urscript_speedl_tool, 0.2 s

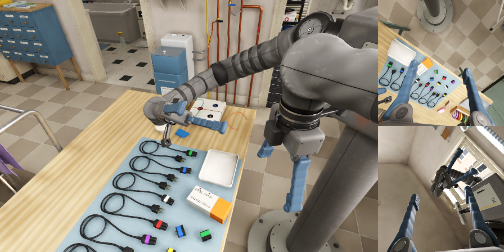R 14 338 421, 58 -40 -71, 72 65 22, 124. L 165 400 288, 0 100 0, 13 0 -99, 124. Camera 662, -4 65 76, 100 6 0

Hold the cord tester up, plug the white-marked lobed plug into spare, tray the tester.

speedl(in_tool([0.158, 0.178, 0.098, -0.96, 0.58, 0.66]), a=5) # right
rq_move(0) # right
speedl(in_tool([0.000, 0.000, 0.000, 0.00, 0.00, 0.00]), a=5) # left
rq_move(0) # left
